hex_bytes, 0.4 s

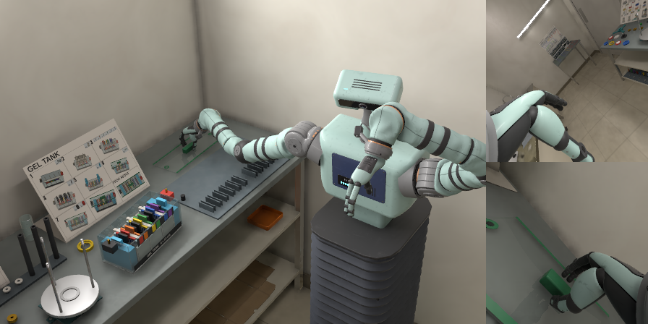R -295 1316 2209, -12 99 8, -83 -14 54, 35, tips 13 15 104, 18 63 105, 3 63 105. L 238 852 1144, 0 100 0, 62 0 78, 81, tips 13 10 103, 18 -89 104, 3 -90 105. Base. Camera 2203, -2 54 84, 100 4 0

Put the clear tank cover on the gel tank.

8047F1826800800800C0E8018328018007A88008007B5800800800800800800800000800800800800800800800800800800800800
